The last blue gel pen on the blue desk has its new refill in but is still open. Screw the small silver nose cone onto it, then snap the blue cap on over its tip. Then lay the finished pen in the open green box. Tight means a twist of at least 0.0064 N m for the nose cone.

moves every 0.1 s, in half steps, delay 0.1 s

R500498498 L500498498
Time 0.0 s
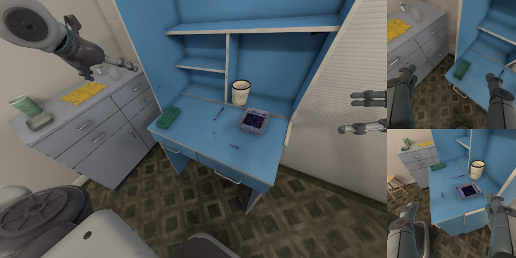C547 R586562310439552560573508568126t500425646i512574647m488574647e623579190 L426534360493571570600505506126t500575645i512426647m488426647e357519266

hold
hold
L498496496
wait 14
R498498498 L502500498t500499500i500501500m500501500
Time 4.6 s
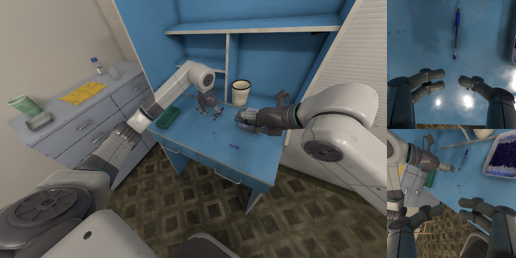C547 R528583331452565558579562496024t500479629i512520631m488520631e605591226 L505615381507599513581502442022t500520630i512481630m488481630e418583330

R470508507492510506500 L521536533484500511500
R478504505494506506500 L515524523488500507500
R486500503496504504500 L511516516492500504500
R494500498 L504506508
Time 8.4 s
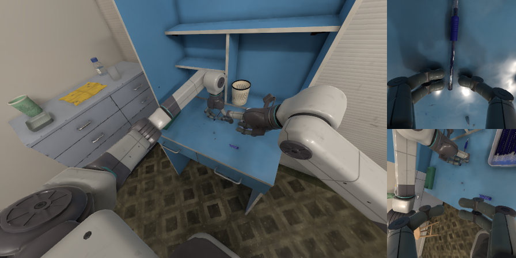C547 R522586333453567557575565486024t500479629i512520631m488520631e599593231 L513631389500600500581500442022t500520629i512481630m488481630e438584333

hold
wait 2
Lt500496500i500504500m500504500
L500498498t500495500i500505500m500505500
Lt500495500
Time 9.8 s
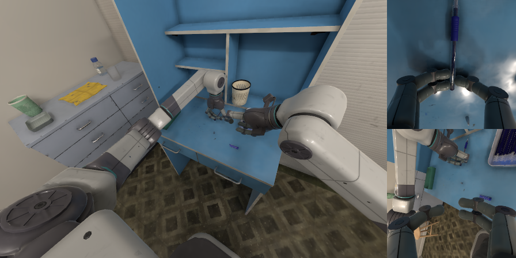C547 R522586333453567557575565486024t500479629i512520631m488520631e599593231 L513631389500600500581500442004t500512629i512491630m488491630e437584332

Lt500484489i500513492m500512492
L500498498t500486490
Lt500485490i500513493m500513493
hold
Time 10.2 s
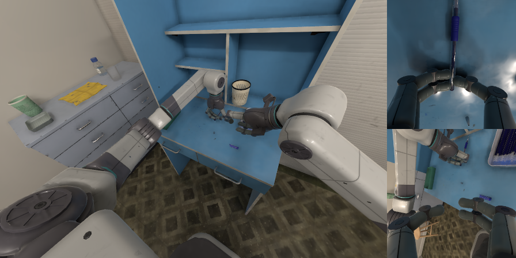C547 R522585333453567557575565486024t500479629i512520631m488520631e599593231 L513631389500600500581500442002t500511628i512492629m488492629e437584332

L500500498
Lm500513492
hold
L500498496
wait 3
L500492498
L500482498
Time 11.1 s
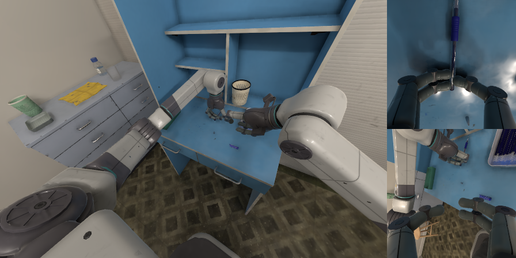C547 R522586333453567557575565486024t500479629i512520631m488520631e599593231 L513631389500600500581500442002t500511628i512492629m488492630e437584332

R498500500 L500462498
R494504504 L500444492500500498500
R490510508 L495436472499500488500
R490514510 L488438448499502478500
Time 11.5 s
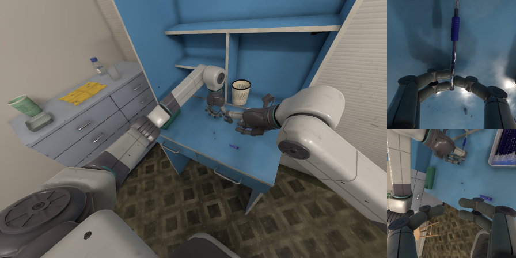C548 R523592333451567556575565488024t500479629i512520631m488520631e603599233 L514630387501600500583499444002t500511628i512492630m488492630e439588330

R488514510 L485456432497502472500
R488512510 L484470422495502468500e429540469
R488512510 L484480420495502466500
R490514510 L486484420495500466500
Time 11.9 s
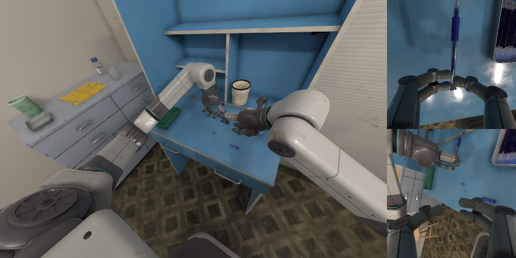C547 R518590336453567557575565486024t500479629i512520631m488520631e596594233 L510614375520598499579483441002t500511628i512492630m488492630e422587329

R490514510 L484486421495500466500
R490514510 L484486421497502466500
R488512511 L485486423497502466500e428526445
R490512510 L485488423495502466500e431526441
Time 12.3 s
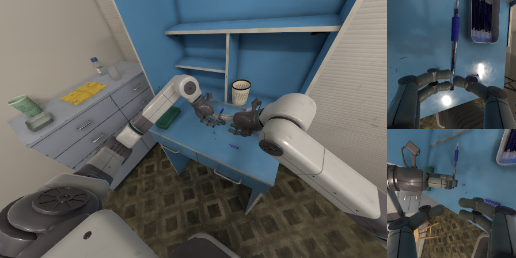C547 R516593339453567557575565486024t500479629i512520631m488520631e594595235 L508611358545589497571462441002t500511629i512492630m488492630e404593319

R492510508 L487490431495502470500e439520443
R492510508 L487490440497502474500
R494506506 L492492454497502480500
R496504502 L495496468497500488500
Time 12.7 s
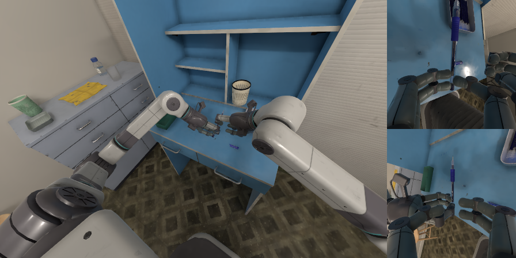C547 R514597342453567557575565486024t500479629i512520631m488520631e591596236 L505609342565576494559444441002t500511629i512492630m488492630e388597304

L497496482
L500496492500500498500
hold
hold
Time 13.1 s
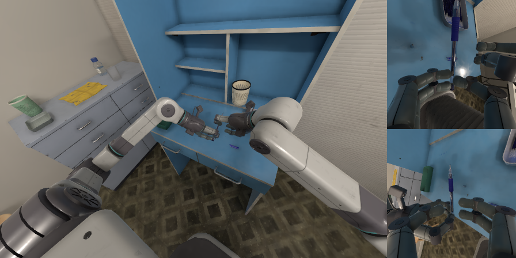C547 R514597343453567557575565486024t500479629i512520631m488520631e591596236 L505609339568573494557442442002t500511629i512492630m488492630e387598302

hold
R496504504
R492512510
R487518515
R485520517
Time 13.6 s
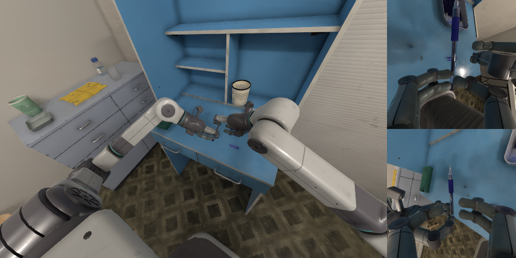C547 R513599344453567557575565486024t500479629i512520631m488520631e590597237 L505609339568573493556442442002t500511629i512492630m488492630e387598302

R489518517
R491514512 L500496498
R492508508
R496506504e498496506
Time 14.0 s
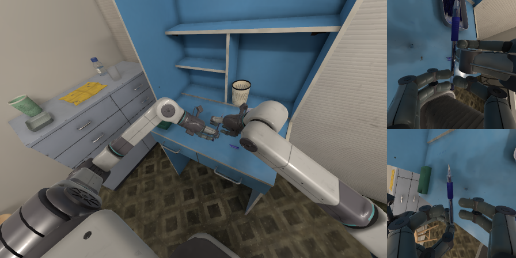C547 R510604348453567557575565486024t500479629i512520631m488520631e586598239 L505609339568573493556442442002t500511629i512492630m488492630e387598302

hold
hold
hold
R500498498t500506500i500495500m500495500
hold
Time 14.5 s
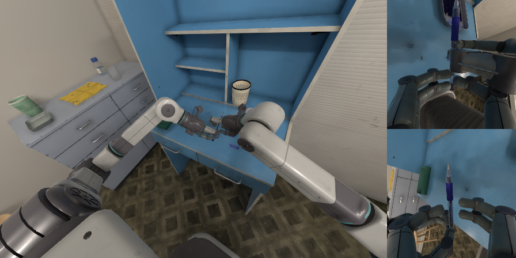C547 R509604349453567557575565486024t500479629i512520631m488520631e587597239 L505609339568573493556442442002t500511629i512492630m488492630e387598302

Ri500495500m500495500
Rt500503500i500495500m500495500
Ri500495500m500495500
Rt500503500i500495500m500495500
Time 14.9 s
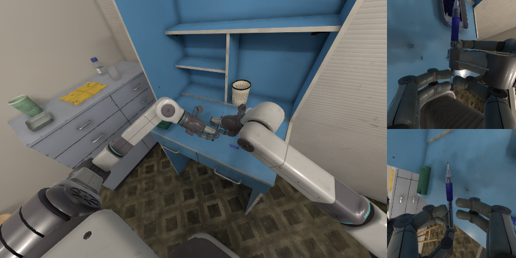C547 R509605349453567557575565486012t500485629i512514631m488514631e587597239 L505609339568573493556442442002t500511629i512492630m488492630e387598302

Rt500503500i500495500m500495500
Rt500499500i500495500m500495500
Rt500502498i500498498m500498498
Rt500509494i500493495m500493495
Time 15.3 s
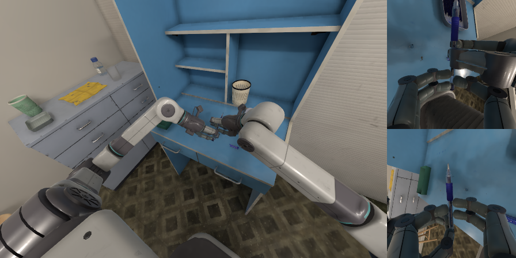C547 R509605349453567557575565486006t500486630i512509631m488509631e587597239 L505609339568573493556442442002t500511629i512492630m488492630e387598302

Rt500516489i500489492m500489492
Rt500517489i500488492m500488492
Ri500487493m500487493
Li500514491
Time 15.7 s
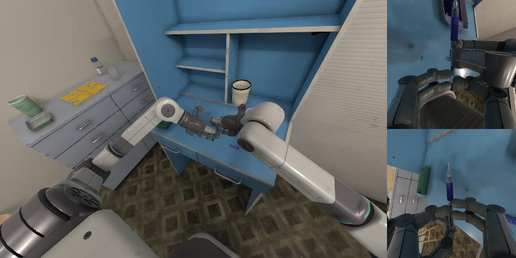C547 R509605349453567557575565486002t500489628i512508629m488508629e587597239 L505609339568573493556442442002t500511629i512492630m488492630e387598302

hold
Ri500487492
hold
Lt500491495i500511495m500511495
Lt500501508i500497509m500496509
Lt500527519i500467520m500466520
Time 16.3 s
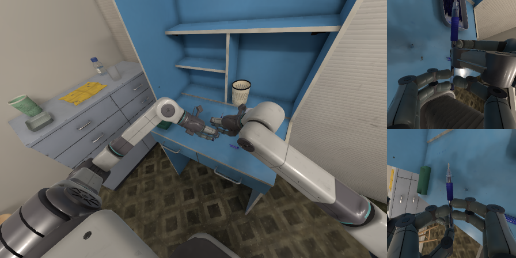C547 R509605349453567557575565486002t500489628i512508630m488508630e587597239 L505609339568573493556441442002t500511629i512492631m488493631e387598302

Lt500552518i500451519m500451519
Lt500554508i500444506m500444506
Lt500538498i500463497m500463497
Lt500518496i500480495
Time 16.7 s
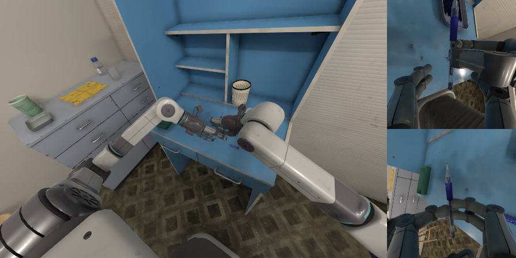C547 R509605349453567557575565486002t500489628i512508630m488508630e587597239 L505609339568573493556442442093t500556650i512446652m488446651e387598302

Lm500492497
Lt500503499m500497499
L488490493498498502500t500491499i500505499m500505499
L465478484492492502500t500488500i500511500m500511500
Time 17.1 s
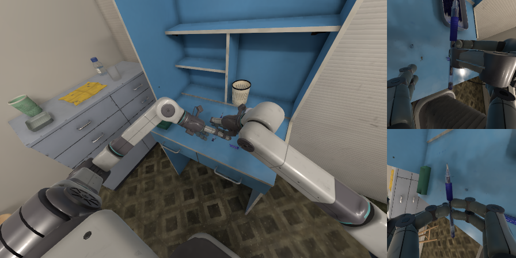C547 R509605349453567557575565486002t500489628i512508630m488508630e587597239 L505609339568573493556442442126t500574646i512427647m488427647e387598302

L451468478486482505500t500489500i500511500m500511500
L447464476480474509500t500492500i500511500m500511500
R506496498506498496500 L457466484478466511500t500494500i500511500m500511500
R518496501512496489500 L474474493476462511500t500495500i500511500m500511500
